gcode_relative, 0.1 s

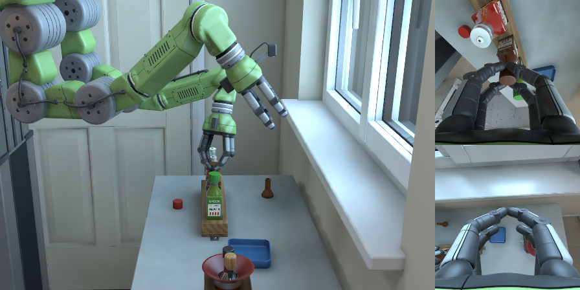R 629 -300 397, 61 0 -79, 0 -100 0, 0, tips 18 -6 146, 18 7 145, -18 24 146, -18 -24 146. L 492 0 164, -14 -31 -94, 92 -39 -1, 1, tips 20 5 145, 18 -11 148, -18 -7 147, -18 10 146. Base. Camera 504 -1448 719, 0 95 -32, 100 0 1

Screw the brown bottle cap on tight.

T2 G91 G1 X0.0 Y0.0 Z0.0 A0.0 B-0.1 C-6.1 S0.0
T2 M100 (thumb) -1.8 0.4 0.5
T2 M100 (index) 0.0 1.1 0.1
T2 M100 (middle) 0.0 -1.1 0.9
T2 M100 (ring) 0.5 1.1 0.7
